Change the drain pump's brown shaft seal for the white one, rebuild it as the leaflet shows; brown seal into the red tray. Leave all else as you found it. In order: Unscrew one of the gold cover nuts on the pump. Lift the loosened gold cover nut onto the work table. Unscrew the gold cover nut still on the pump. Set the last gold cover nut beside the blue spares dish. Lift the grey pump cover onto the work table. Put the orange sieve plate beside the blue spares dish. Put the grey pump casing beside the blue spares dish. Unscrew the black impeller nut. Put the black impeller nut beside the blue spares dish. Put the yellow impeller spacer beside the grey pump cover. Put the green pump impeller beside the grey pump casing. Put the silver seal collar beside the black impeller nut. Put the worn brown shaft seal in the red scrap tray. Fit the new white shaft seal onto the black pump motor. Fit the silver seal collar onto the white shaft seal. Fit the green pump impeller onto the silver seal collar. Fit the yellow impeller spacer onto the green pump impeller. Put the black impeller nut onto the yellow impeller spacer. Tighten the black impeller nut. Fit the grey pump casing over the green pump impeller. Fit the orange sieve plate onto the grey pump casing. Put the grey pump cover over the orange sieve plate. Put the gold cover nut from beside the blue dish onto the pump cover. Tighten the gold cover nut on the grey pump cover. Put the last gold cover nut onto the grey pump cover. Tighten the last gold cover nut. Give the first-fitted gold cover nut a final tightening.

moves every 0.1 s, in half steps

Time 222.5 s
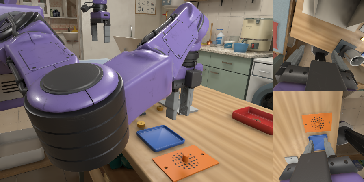C518 R529558368500600501416500446036e487524301 L458521503500600500568500426094e377451489

R539584427499524498500
R523570459
R509544483
hold
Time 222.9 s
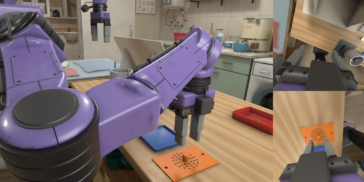C518 R533569361500600500412500453036e480530298 L458521503500600500568500426094e377451489

R500508500500500500500
R500502500
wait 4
R500498500
hold
R499498503
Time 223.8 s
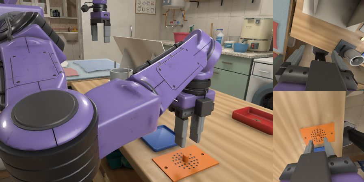C518 R533569361500600500412500453036e480530298 L458521503500600500568500426094e377451489

hold
hold
R500500500
hold
R500510500
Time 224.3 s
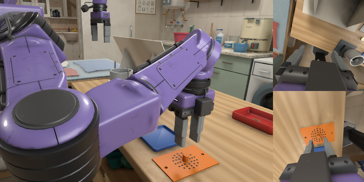C518 R533569361500600500412500453036e480530298 L458521503500600500568500426094e377451489

R500528500
R500546500
R500556500
R500554500
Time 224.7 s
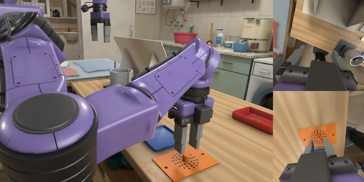C518 R533575361500600500412500453036e479532298 L458521503500600500568500426094e377451489

R500544500
R499530498
R499516498
hold
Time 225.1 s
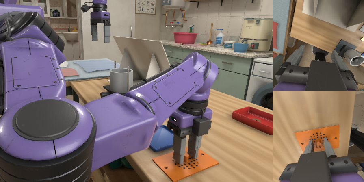C518 R533581361500600500412500453036e478533298 L458521503500600500568500426094e377451489

R498502501
hold
hold
R500500500500500500464
hold
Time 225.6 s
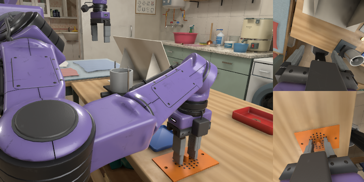C518 R533581361500600500412500453036e478533298 L458521503500600500568500426094e377451489

hold
hold
hold
hold
R500496500
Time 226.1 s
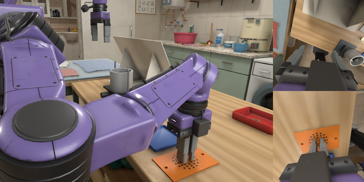C518 R533581361500600500412500453013e478533298 L458521503500600500568500426094e377451489

R498474501
R498442504500498500500
R489402520500484500500
R477372541498466501500e542456508
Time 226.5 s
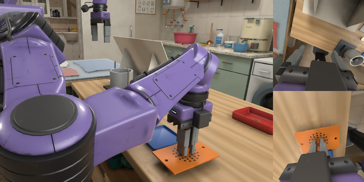C518 R533574362500600501413501451013e479531298 L458521503500600500568500426094e377451489

R461360568498446501500
R451362588498436501500
R440374605498428501500
R435386616500424500500
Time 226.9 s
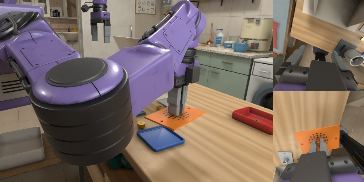C518 R526552374500600500433500426013e490520302 L458521503500600500568500426094e377451489

R428396624500420500500
R424406629501420502500
R419414633501418502500
R419422636501420502500
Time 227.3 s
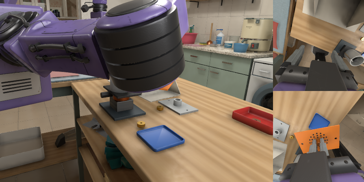C518 R514536394500600499472500404013e503504315 L458521503500600500568500426094e377451489

R417430642501420502500
R415440645501422502500e544404638
R412452649501424502500e535418650
R413466651503428501500e525438656
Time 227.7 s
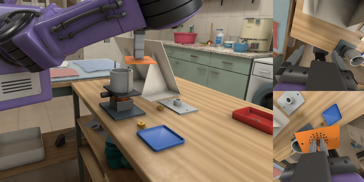C518 R501525417500600499515499401013e511488337 L458521503500600500568500426094e377451489

R417492642503438501500e516458650
R426516625503448501500e510482635
R447538588503466501500
R470548552
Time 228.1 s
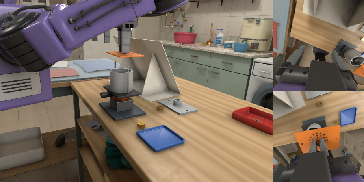C518 R489526438500600499545499411013e513482359 L458521504500600500568500426094e377451489

R487538521
hold
hold
hold
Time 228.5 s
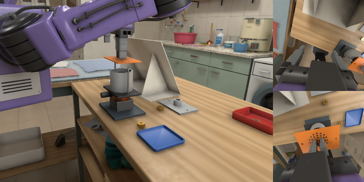C518 R487531441500600500547500412013e514484362 L458521503500600500568500426094e377451489

hold
hold
R500512500
R499522498
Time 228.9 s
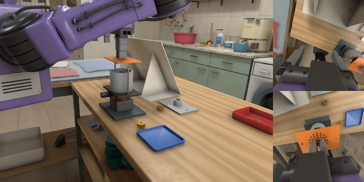C518 R487531441500600500547500412013e514484362 L458521503500600500568500426094e377451489

R499530498
R500530500
R500530500e507520501
R500528500
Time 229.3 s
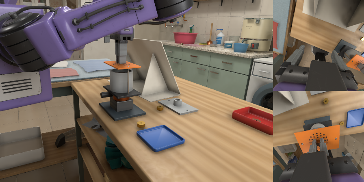C518 R487536441500600500547500412013e515486362 L458521503500600500568500426094e377451489

R499520498
hold
hold
R500500500
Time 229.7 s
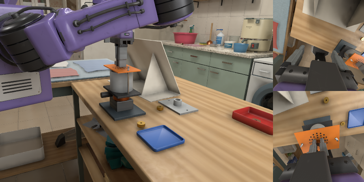C518 R487539441500600500547500412013e516488362 L458521503500600500568500426094e377451489

hold
hold
R498508501
R498514501
R498514501
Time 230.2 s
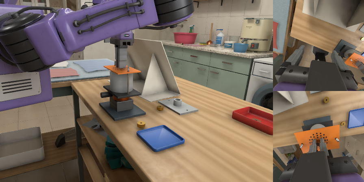C518 R487540441500600500547500412013e516489362 L458521503500600500568500426094e377451489

R500508500
hold
hold
R500502500500500500514
hold
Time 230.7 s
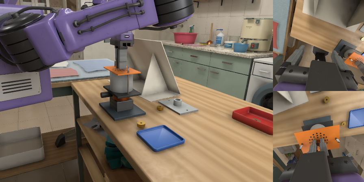C518 R487541441500600500547500412019e516489362 L458521503500600500568500426094e377451489

hold
hold
R500484500
R503458501
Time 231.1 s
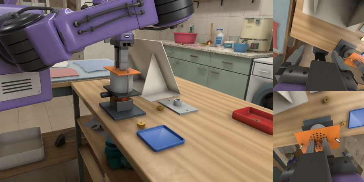C518 R487540441500600500547500412027e516489362 L458521503500600500568500426094e377451489

R524434505e492476498
R557422511e492478498
R599432520e496490500
R632458526e501504506 L502500499
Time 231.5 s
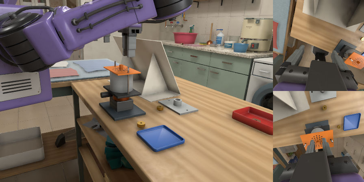C518 R497528443500600500547500412027e515485362 L458521503500600500568500426094e377451489

R653494530500500500527e507522517
R660524531e512536525
R658552532e513548532
R652572528e513552539
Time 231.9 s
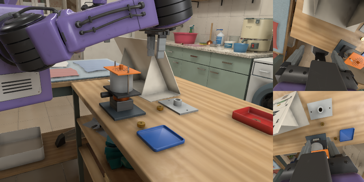C518 R522531448499600500547501412054e516490365 L458521503500600500568500426094e377451489

R638596527e512562541 L498500501
R622614525e510568542
R599630520e508570534
R572638514e507572528
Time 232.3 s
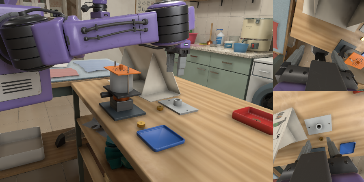C518 R542550452499600500547500412054e518500372 L458521503500600500568500426094e377451489

R546626508e504562516
R524602505501500497500e502550508
R510568501
R501536502
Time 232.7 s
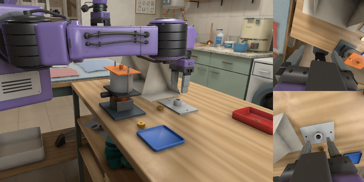C518 R546566453500600499547500412054e518509374 L458521503500600500568500426094e377451489

hold
hold
hold
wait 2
R500524500
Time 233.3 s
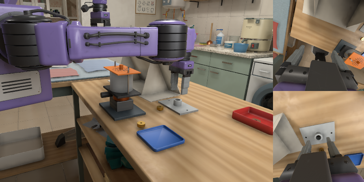C518 R546566453500600500547500412054e518510374 L458521503500600500568500426094e377451489

R497546499
R497564499
R500566500
R500556500
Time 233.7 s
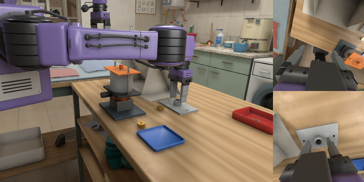C518 R546576453500600500547500412054e518513374 L458521503500600500568500426094e377451489

R500542500e499524503
hold
hold
hold
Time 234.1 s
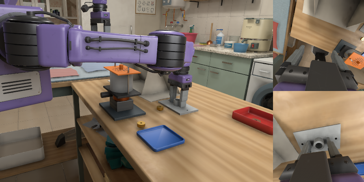C518 R546580453500600500547500412054e518515375 L458521503500600500568500426094e377451489

hold
hold
hold
hold
R501502497
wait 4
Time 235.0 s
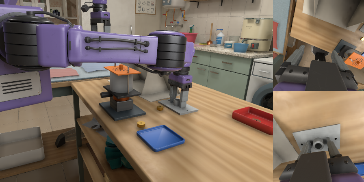C518 R546580453500600500547500412054e518516374 L458521503500600500568500426094e377451489

R498500501500500500460
R498500501500500500460
R500498500500500500464
R500498500
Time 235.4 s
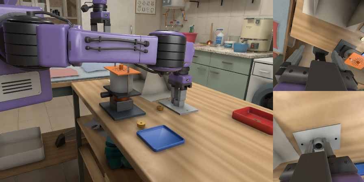C518 R546581453500600500547500412033e518516374 L458521503500600500568500426094e377451489

R500484500
R500460500
R500422500
R500384500e502454499
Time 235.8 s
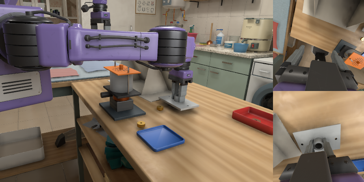C518 R546573453500600500547500412033e518513374 L458521503500600500568500426094e377451489

R498354501e498438501
R498338501e495434507
R497334499e491428508
R493332499e486428512
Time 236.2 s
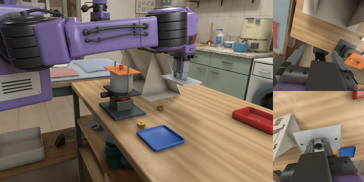C518 R546548453500600500547500412033e518503374 L458521503500600500568500426094e377451489

R489332497
R482332497
R474334494e470414517
R461336492e467416514
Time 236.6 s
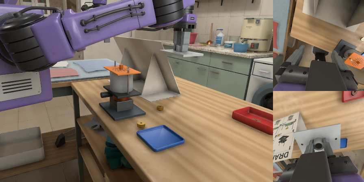C518 R543521452500600500547500412033e514490376 L458521503500600500568500426094e377451489

R448342490e462416510
R436346488e456412507
R420356486e447404496
R402368482e443404484
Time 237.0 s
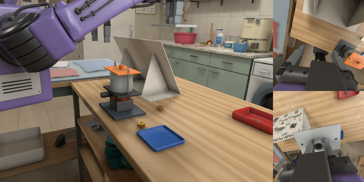C518 R533497450500600500547500412033e508476377 L458521503500600500568500426094e377451489

R383392477e439406466
R364422472e447422452
R353466469e464446440
R351514470e487474436
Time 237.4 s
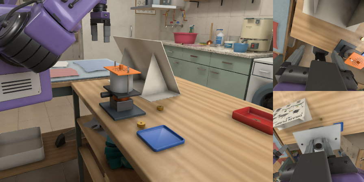C518 R511485446501600500547500412033e499462370 L458521503500600500568500426094e377451489

R366562471e507500440
R385602476e522520450
R408628481e534536462
R431646484e541548474 L502500499
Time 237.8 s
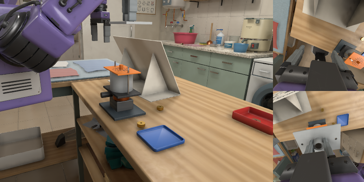C518 R493501442501600500547499412033e502464361 L458521503500600500568500426094e377451489

R450650489e542554485
R468648493e540558493
R481628495e534552499
R489598497
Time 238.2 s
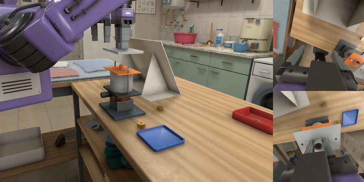C518 R487524441500600500547500412033e508473360 L458521503500600500568500426094e377451489

R495564499 L498500501
hold
hold
hold
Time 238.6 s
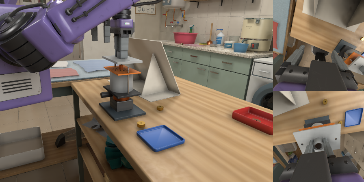C518 R487530441500600500547500412033e510476360 L458521503500600500568500426094e377451489

hold
R500512500
R499524503
R498534501
R498534501
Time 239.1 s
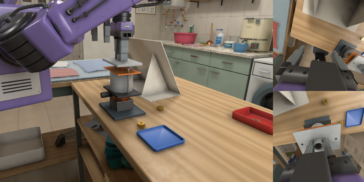C518 R487533441500600500547500412033e511477360 L458521503500600500568500426094e377451489

R500534500
R500532500e508518502
R500522500e508516502
hold
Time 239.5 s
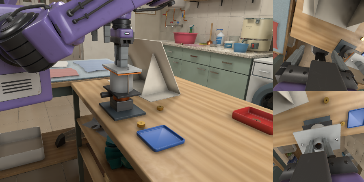C518 R487539441500600500547500412033e512479361 L458521503500600500568500426094e377451489

hold
hold
hold
R500502500500500500514
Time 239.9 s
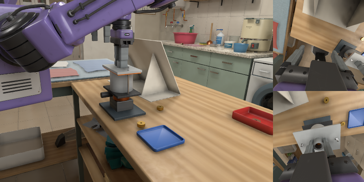C518 R487539441500600500547500412036e512480361 L458521503500600500568500426094e377451489

hold
hold
hold
R500486500
R500462500
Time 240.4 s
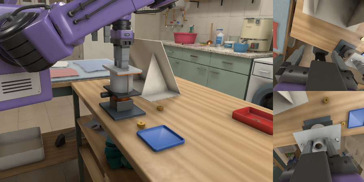C518 R487539441500600500547500412047e512480361 L458521503500600500568500426094e377451489

R506436490500488500500
R514420471500466500500
R530432444500434500500e504514438
R548468410500400500500e514552411
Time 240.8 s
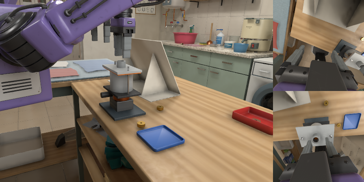C518 R489528437500600500560500420047e511477356 L458521504500600500568500426094e377451489

R560512392500376500500e520586394
R564548385498362501500e514600386 L503498498
R557574394497356499497e504606394
R551592404499354498500 L500500500
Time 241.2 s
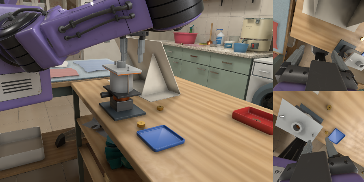C518 R499532420499600501598501481045e513492338 L458521503500600500568500426094e377451489

R543610418499354498500
R537626428499356498500
R528638445499376498500
R518640462499412498500
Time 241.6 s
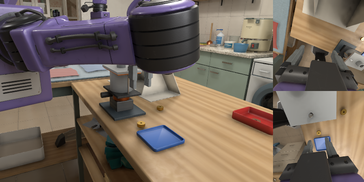C518 R505551408499600501582500557044e510506324 L458521503500600500568500426094e377451489

R508624482499448498500
R502596492
R501562497
R500532500
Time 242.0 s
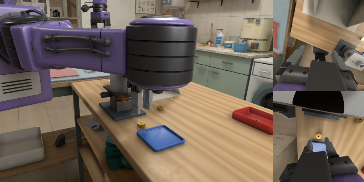C518 R506569405500600500567500574044e508510322 L458521503500600500568500426094e377451489

hold
hold
L498500501
hold
R498502501
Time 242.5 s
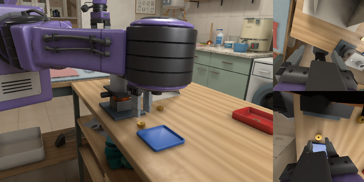C518 R506571405500600500567500574044e508511322 L458521503500600500568500426094e377451489

R498518501
R498538501
R499552503
R500554500
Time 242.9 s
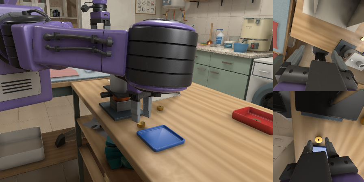C518 R506577406500600500567500574044e509511322 L458521503500600500568500426094e377451489

R500544500
R500532500
R500518500
R500510500
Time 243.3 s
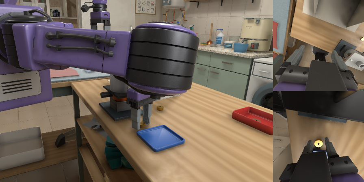C518 R506582406500600500567500574044e509512323 L458521503500600500568500426094e377451489

hold
hold
hold
R500498500500500500460
R500498500500500500460
